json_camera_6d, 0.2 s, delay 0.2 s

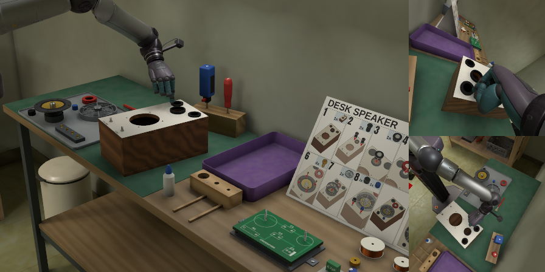R -110 -117 1822, 16 95 27, 33 21 -92, 0, tips 21 44 81, 17 47 124, 6 43 74, -10 40 66, -22 38 60. Base. Camera 821, 1 -90 -43
{"arm": {"position": [-0.110, -0.117, 1.822], "rotation": [0.930, -0.234, 0.283, 0.333, 0.211, -0.919], "gripper": 0.000, "thumb": [0.021, 0.044, 0.081], "index": [0.017, 0.047, 0.124], "middle": [0.006, 0.043, 0.074], "ring": [-0.010, 0.040, 0.066], "little": [-0.022, 0.038, 0.060]}, "base": [0.000, 0.000, 0.000]}

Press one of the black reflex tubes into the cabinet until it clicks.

{"arm": {"position": [-0.111, -0.115, 1.824], "rotation": [0.931, -0.224, 0.288, 0.336, 0.224, -0.915], "gripper": 0.000, "thumb": [0.021, 0.044, 0.080], "index": [0.016, 0.050, 0.125], "middle": [0.006, 0.043, 0.074], "ring": [-0.010, 0.040, 0.066], "little": [-0.022, 0.038, 0.060]}, "base": [0.000, 0.000, 0.000]}
